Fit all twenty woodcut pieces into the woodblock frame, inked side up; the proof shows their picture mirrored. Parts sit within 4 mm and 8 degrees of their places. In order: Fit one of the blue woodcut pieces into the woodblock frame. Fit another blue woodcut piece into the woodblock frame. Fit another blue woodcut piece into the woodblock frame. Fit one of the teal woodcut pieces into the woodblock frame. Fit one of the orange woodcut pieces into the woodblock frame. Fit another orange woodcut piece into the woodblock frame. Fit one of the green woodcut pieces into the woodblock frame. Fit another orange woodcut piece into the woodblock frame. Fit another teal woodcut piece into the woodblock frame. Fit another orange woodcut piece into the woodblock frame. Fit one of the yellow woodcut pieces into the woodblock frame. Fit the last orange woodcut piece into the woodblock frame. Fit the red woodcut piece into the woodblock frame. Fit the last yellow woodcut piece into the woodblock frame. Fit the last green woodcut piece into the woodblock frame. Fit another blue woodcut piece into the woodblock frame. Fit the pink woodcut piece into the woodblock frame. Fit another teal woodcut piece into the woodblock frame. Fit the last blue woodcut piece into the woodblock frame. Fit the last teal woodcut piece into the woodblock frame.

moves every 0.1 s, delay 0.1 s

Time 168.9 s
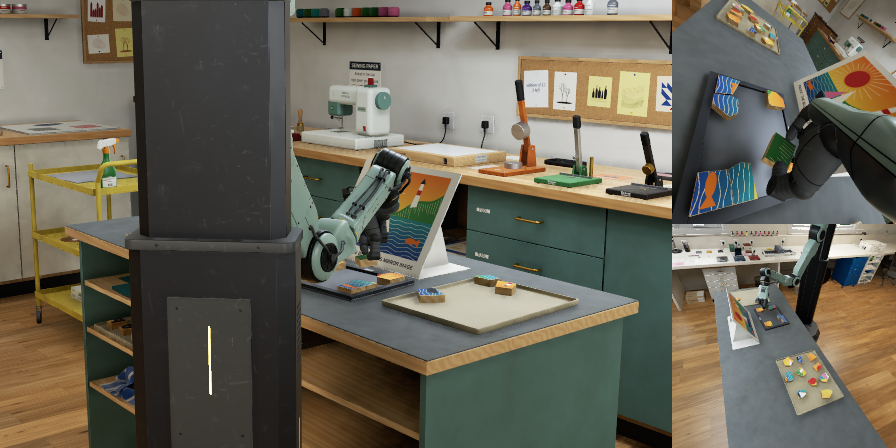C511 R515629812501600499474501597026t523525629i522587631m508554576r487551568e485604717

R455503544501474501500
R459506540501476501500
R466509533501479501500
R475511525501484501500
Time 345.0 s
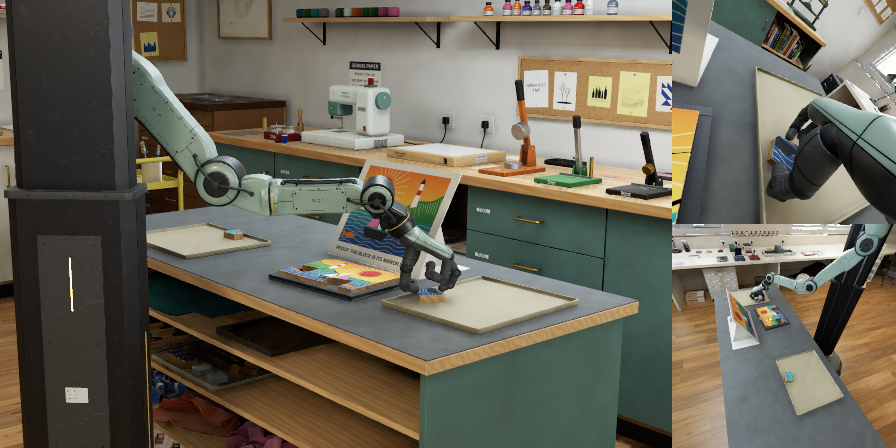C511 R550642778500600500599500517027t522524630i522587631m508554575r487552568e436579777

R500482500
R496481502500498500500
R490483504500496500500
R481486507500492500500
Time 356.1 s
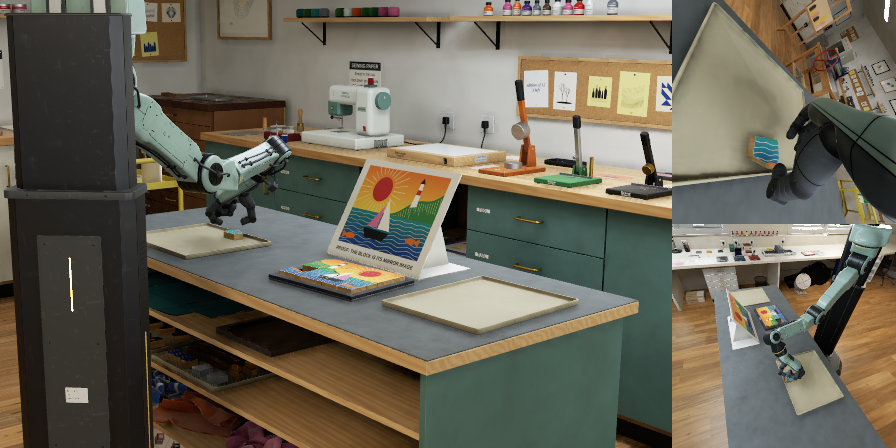C511 R422636943494592538401500486030t521522629i522591631m508552589r487548579e413586855

hold
hold
hold
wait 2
R501504500
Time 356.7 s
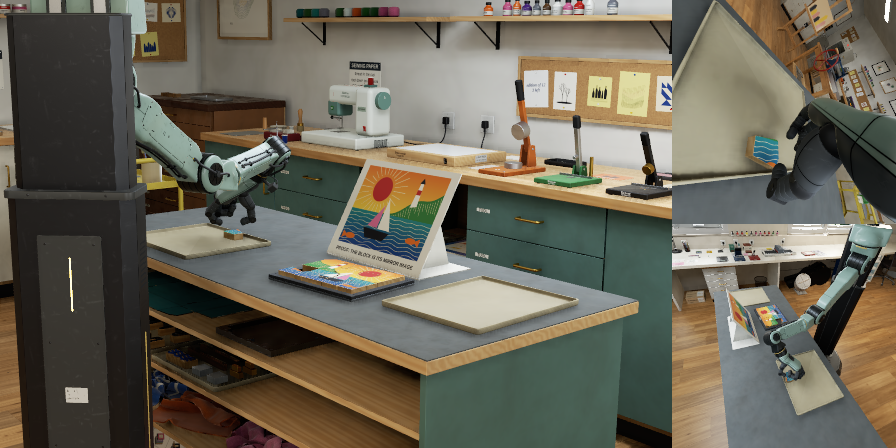C511 R422636943495592539401500487030t521522629i522591631m508552589r487548579e413586855

R501509500
R501511500
R500510500
R500506500
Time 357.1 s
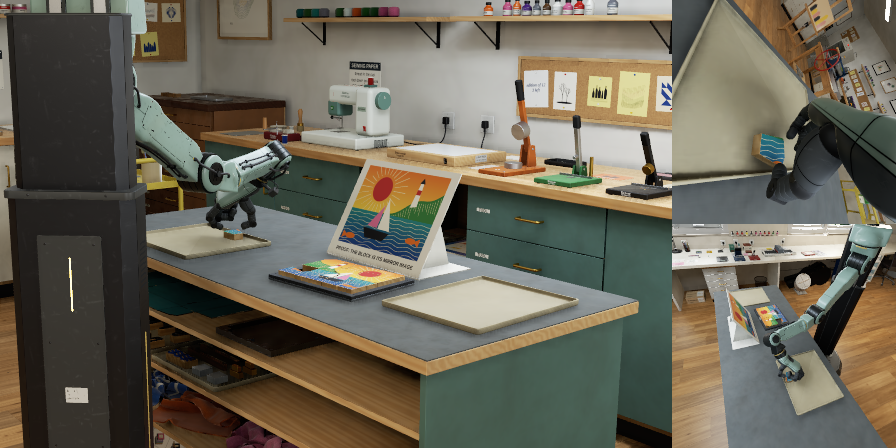C511 R423640943495592539401500487030t521522629i522591631m508552589r487548579e413585855

R500504500
hold
hold
hold
hold
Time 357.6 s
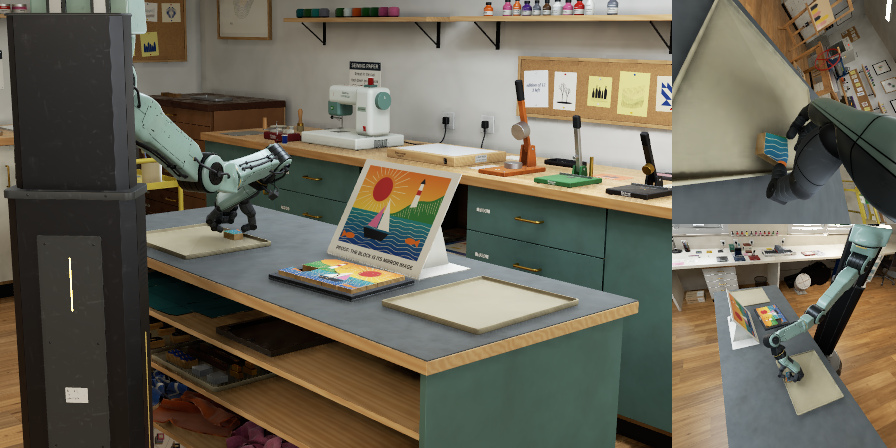C511 R423642943495592539401500487030t521522629i522591631m508552589r487548579e413585855

Rt500502499i500498499
Rt501505499i501495499
hold
Ri501495500
Rt500504500i500495500
Rt500501500i500498500
Rt500504499i500496499m500500497r500500497
Rt500507497i501494497m500500496r500500496
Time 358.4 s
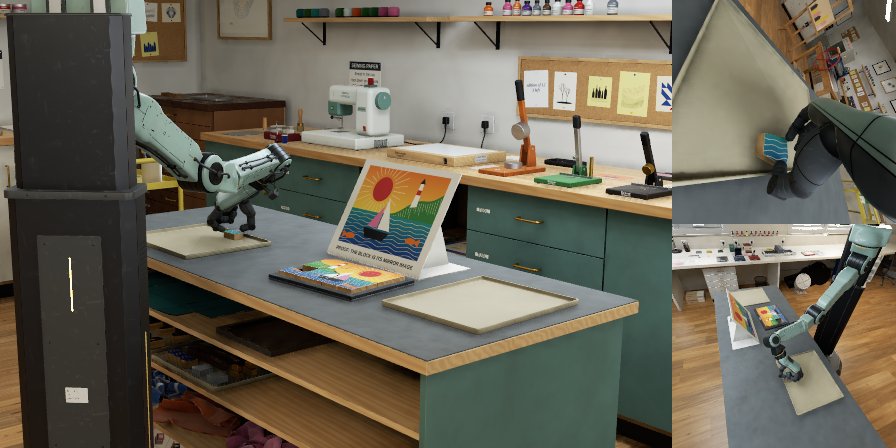C511 R423641943495592539401500487023t522526629i522585631m508552589r487548579e413585855

hold
Rt500509498i501492498m500500496r500500497
Rm500500496r500500497
Rt501508498m500500496r500500497
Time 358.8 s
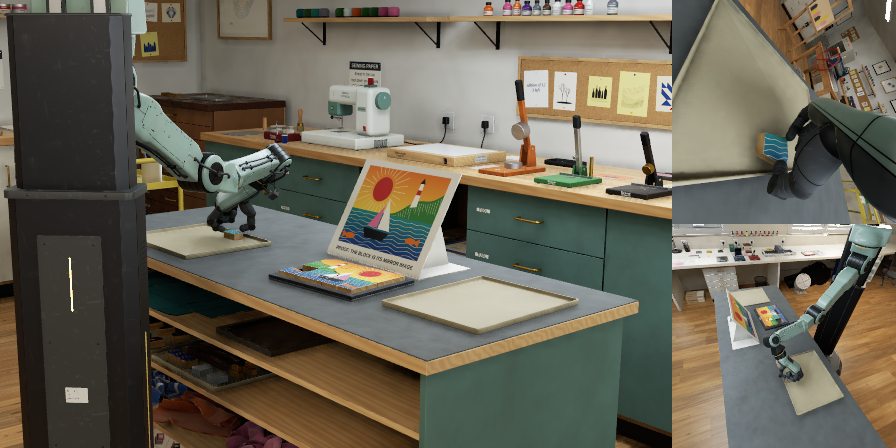C511 R423641943495592539401500487023t522527629i522586630m508552585r487548575e413585855

Rm500500496r500501497
Ri501492497m500500496r500501497
R499497500
R499493500m500501497r500501497
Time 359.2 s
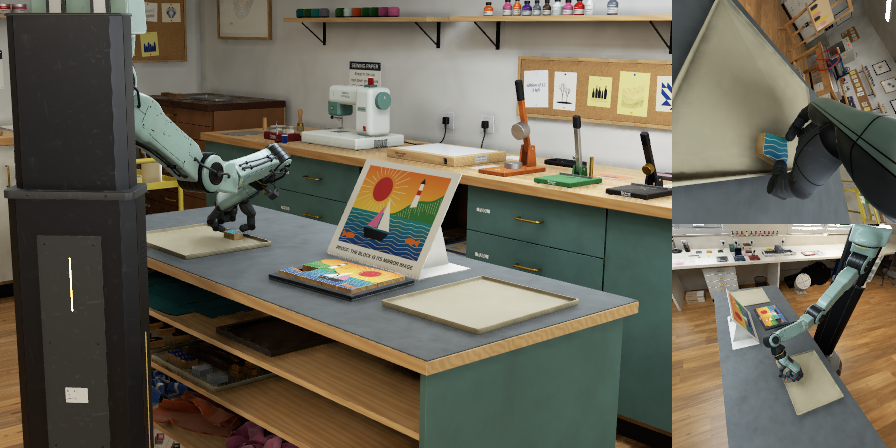C511 R423641943495592539401500487023t522527629i522585631m508552580r487549571e413585855

R500487500
R500483499500501500500
R502482496500503500500m500501499r500502499
R504485492500506500500
